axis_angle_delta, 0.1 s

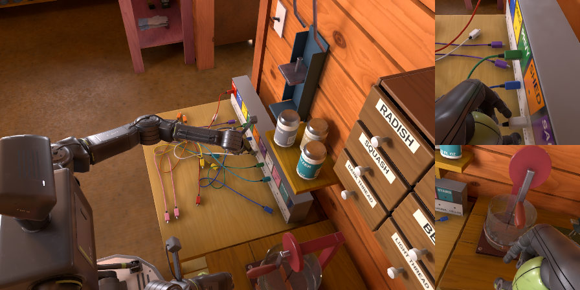R 399 -220 253, 9 37 -93, 97 -23 0, 12, tips 15 28 124, 15 66 125, 7 44 74, -10 40 66, -22 40 59. L 689 264 60, 59 -17 -79, 18 -92 34, 12, tips 15 -28 125, 15 -67 126, 6 -43 71, -10 -41 64, -22 -40 58. Base. Camera 318 -480 1125, 19 59 -78, 96 -29 1

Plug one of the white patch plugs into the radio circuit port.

right position: 0.0 0.0 0.0; thumb: -0.1 0.0 0.0; index: 0.0 0.0 0.0; middle: 0.0 0.0 -0.1; ring: 0.0 0.0 0.0; little: 0.0 0.0 0.0
left position: -0.3 0.1 0.3; gripper: 1.2; thumb: 0.0 0.0 0.0; index: 0.0 0.1 0.0; middle: 0.0 0.0 0.1; ring: 0.0 0.0 0.1; little: 0.0 0.0 0.1
base: 0.0 0.0 0.0
